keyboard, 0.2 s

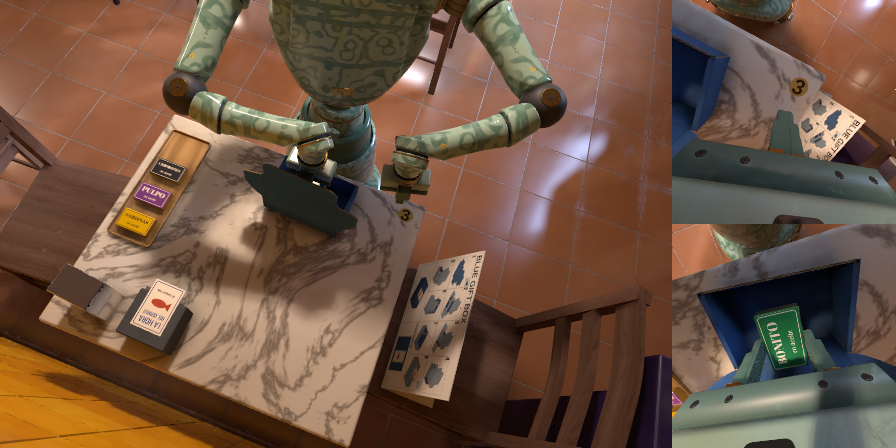R 18 999 535, 0 100 0, 93 0 -37, 53. L 246 980 498, 10 100 -1, 98 -10 -14, 0. Base. Camera 1857, 8 92 39, 100 -8 0

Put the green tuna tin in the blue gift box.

R> d31 f1 s15 e1 x10
